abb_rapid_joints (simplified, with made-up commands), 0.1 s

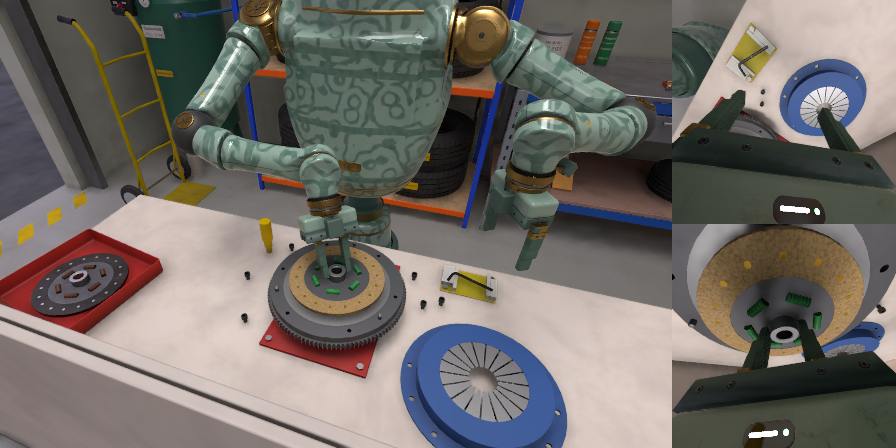R joints 63 15 -93 105 63 -87 78, 391 50 101, 31 27 -91, -67 74 -1, 38. L joints 21 67 -19 128 118 -128 28, 338 353 209, 0 0 -100, 87 49 0, 102. Torso joints 402. Base. Camera 922 239 642, -75 -27 -60, -33 94 -1
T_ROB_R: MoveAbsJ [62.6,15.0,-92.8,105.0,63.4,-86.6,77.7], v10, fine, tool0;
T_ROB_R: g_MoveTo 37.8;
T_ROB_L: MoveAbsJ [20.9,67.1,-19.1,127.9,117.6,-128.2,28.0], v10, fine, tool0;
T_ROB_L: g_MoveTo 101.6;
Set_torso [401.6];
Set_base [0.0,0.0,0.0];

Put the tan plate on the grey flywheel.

T_ROB_R: MoveAbsJ [61.6,14.8,-92.9,104.8,62.1,-86.8,79.8], v40, fine, tool0;
T_ROB_R: g_MoveTo 27.5;
T_ROB_L: MoveAbsJ [20.8,67.2,-19.0,127.9,117.5,-128.1,27.9], v10, fine, tool0;
Set_base [0.0,-0.1,0.0];
